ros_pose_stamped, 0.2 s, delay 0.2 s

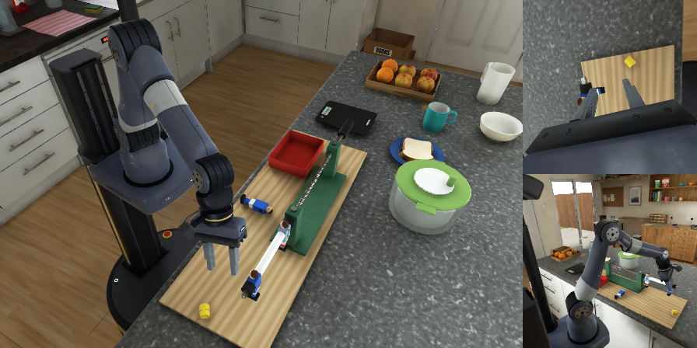R 557 -203 173, 25 -26 -93, -95 -27 -18, 48. Base. Camera 894 -537 899, -42 60 -69, 82 58 1
pose: {position: {x: 0.5575, y: -0.2025, z: 0.1733}, orientation: {x: 0.776, y: -0.604, z: 0.179, w: 0.025}}
gripper: {position: 0.0476}
base: {forward: 0.0000, left: 0.0000, turn_left: 0.000}

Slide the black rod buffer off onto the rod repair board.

pose: {position: {x: 0.6104, y: -0.1916, z: 0.1787}, orientation: {x: 0.728, y: -0.660, z: 0.186, w: 0.014}}
base: {forward: 0.0001, left: 0.0000, turn_left: 0.000}
